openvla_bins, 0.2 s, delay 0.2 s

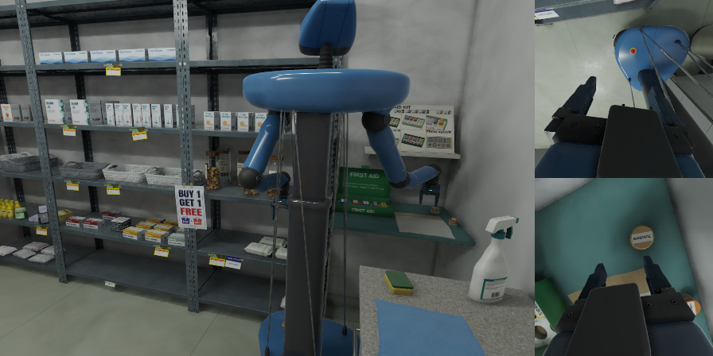R 938 143 1744, 16 83 54, 88 13 -46, 68. L 76 220 1589, -2 97 23, 84 14 -53, 94. Base. Camera 594, 2 -97 -23

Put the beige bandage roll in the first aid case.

143 131 133 128 129 129 185 128 128 128 128 128 128 255 128 128 128
